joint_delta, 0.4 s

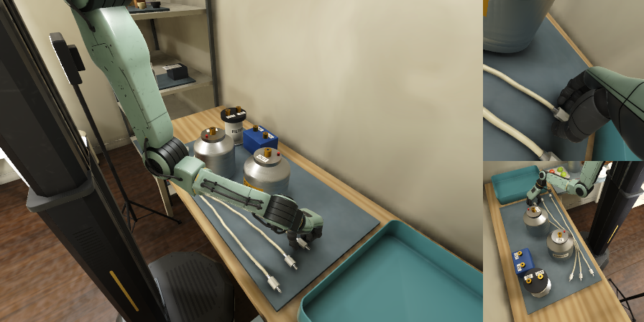R joints 56 4 82 34 -69 -78, 427 -322 33, 2 -12 -99, 98 20 0, 36, tips 20 28 148, 31 84 150, 8 84 150, -13 48 80. Torso joints 790. Base. Camera 36 -621 712, 39 69 -61, 86 -51 -2

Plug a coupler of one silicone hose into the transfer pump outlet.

R500500499501502498494t500504500i500496500m500494499r499500500 B500500500
